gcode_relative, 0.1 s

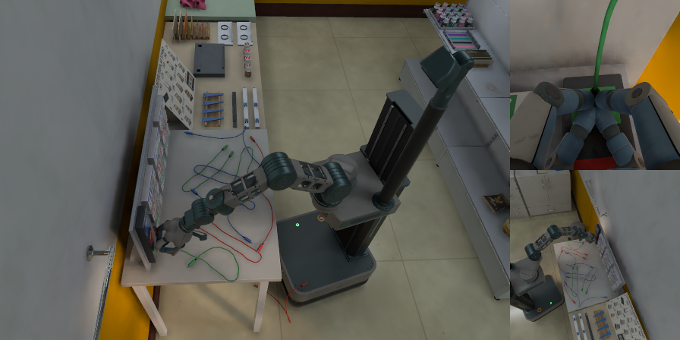R 816 66 894, 63 -11 -77, 71 49 51, 4, tips 0 -14 156, 14 0 157, 0 8 154, -8 0 154. Base. Camera 750 764 2189, -23 -57 -79, -94 33 4

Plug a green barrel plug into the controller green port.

G91 G1 X0.0 Y0.0 Z0.0 A-2.7 B0.9 C-0.3 S0.0
